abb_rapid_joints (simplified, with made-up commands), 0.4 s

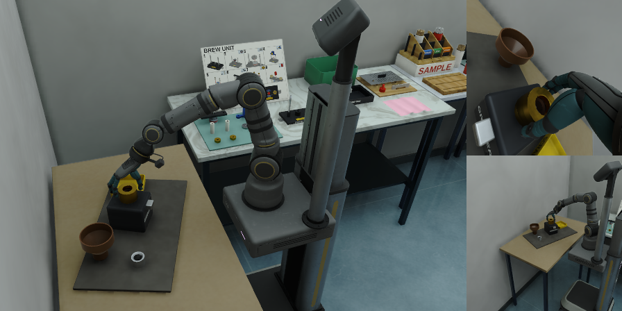R joints 31 8 18 112 17 26 -29, 506 -65 146, -1 0 -100, 100 5 -1, 66, tips 13 0 105, 20 79 105, 5 79 105. Torso joints 509. Base. Camera 590 1037 1063, -30 -75 -59, -94 35 3
MoveAbsJ [30.5,7.7,17.9,112.5,16.5,26.0,-29.0], v10, fine, tool0;
g_MoveTo 66.0;
Set_thumb [13.0,0.2,104.9];
Set_index [20.3,78.9,105.3];
Set_middle [5.3,78.7,105.0];
Set_torso [508.6];
Set_base [0.0,0.0,0.0];

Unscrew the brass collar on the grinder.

MoveAbsJ [-1.1,7.4,-4.1,112.4,-33.8,32.3,55.5], v400, fine, tool0;
Set_index [20.3,78.8,105.3];
Set_middle [5.3,79.3,105.0];
Set_base [0.1,0.0,0.0];
